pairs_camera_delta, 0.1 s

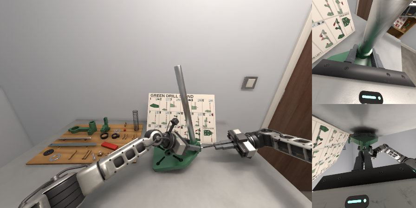R 284 194 482, -96 23 15, 0 57 -82, 4. L 176 191 486, 89 28 35, 28 26 -92, 38. Base. Head -5 21. Camera 447, 0 -93 -36

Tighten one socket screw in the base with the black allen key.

R: position x=+0 y=+0 z=-3 rotation rx=-19.5 ry=+4.8 rz=+2.9 grip=-4 | L: position x=-1 y=-3 z=-2 rotation rx=+0.4 ry=+0.3 rz=-0.5 grip=-37 | base forward=+0 left=+0 turn_left=+0.0 | head pan=+0.1 tilt=+0.0
